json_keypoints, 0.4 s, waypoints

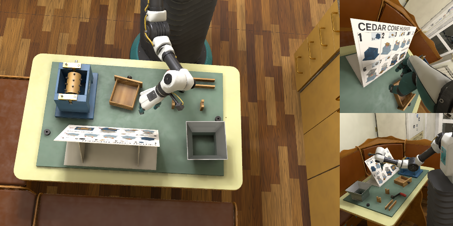R 494 -504 226, -2 -1 -100, -14 -99 1, 28, tips 15 17 124, 15 76 126, 6 44 74, -10 41 66, -21 39 60. Base. Camera 979 -851 1817, -25 25 -94, 53 84 8
{"arm": {"points": [496.6, -503.4, 345.8, 497.1, -480.5, 225.6, 490.4, -528.0, 226.1], "thumb": [14.8, 17.0, 124.4], "index": [15.0, 76.2, 125.6], "middle": [6.2, 43.7, 74.4], "ring": [-10.2, 40.6, 66.3], "little": [-21.4, 38.8, 59.9]}, "base": [0.0, 0.0, 0.000]}

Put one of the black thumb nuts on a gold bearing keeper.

{"arm": {"points": [496.0, -503.8, 345.9, 496.7, -480.8, 225.7, 489.9, -528.5, 226.2], "thumb": [14.7, 16.9, 124.3], "index": [15.4, 75.9, 125.4], "middle": [6.8, 43.7, 74.6], "ring": [-10.3, 40.7, 66.5], "little": [-20.6, 38.8, 59.7]}, "base": [-14.0, 7.7, 0.234]}
